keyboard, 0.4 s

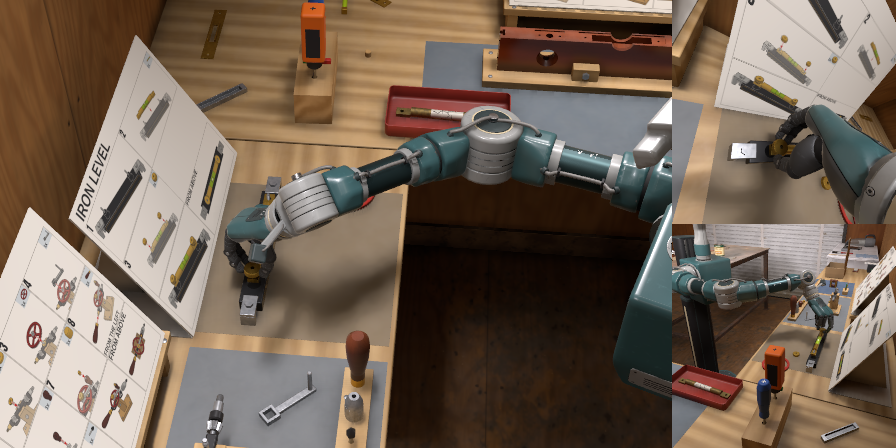R -153 1364 1161, -1 100 0, -83 -1 55, 21, tips 12 28 124, 24 64 126, 6 64 125, -9 40 60, -21 40 54. Base. Camera 1426, -1 74 68, 100 1 0

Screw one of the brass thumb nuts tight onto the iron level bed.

> d1 f1 w1 q39 z6 thumb 1 -4 0 index 0 4 0 middle 0 4 0
